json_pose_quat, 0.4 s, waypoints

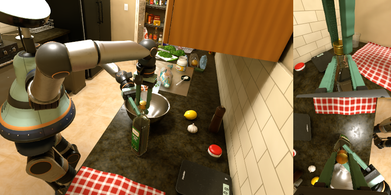R 388 -393 287, 0 0 -100, -63 78 0, 32. L 389 -392 242, -1 -97 -25, -100 1 0, 26. Camera 79 -895 715, 45 70 -56, 87 -49 8
{"right": {"position": [0.388, -0.393, 0.287], "rotation": [0.001, -0.332, 0.943, -0.001], "gripper": 0.032}, "left": {"position": [0.389, -0.392, 0.242], "rotation": [0.438, 0.555, -0.562, 0.430], "gripper": 0.026}}

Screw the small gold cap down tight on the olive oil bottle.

{"right": {"position": [0.388, -0.393, 0.283], "rotation": [-0.002, -0.320, 0.948, 0.002], "gripper": 0.051}, "left": {"position": [0.390, -0.390, 0.242], "rotation": [0.436, 0.555, -0.562, 0.432], "gripper": 0.050}}
